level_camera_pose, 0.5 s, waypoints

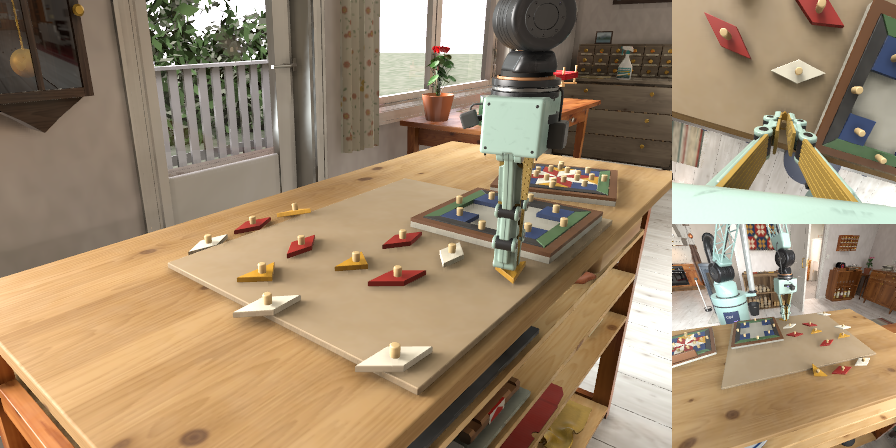R 261 324 738, 0 100 0, 53 0 85, 11. Camera 1198, -1 35 94, 100 2 0
R565581435500600500553500585011

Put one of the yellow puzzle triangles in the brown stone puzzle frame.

R566574435500600500553500585000
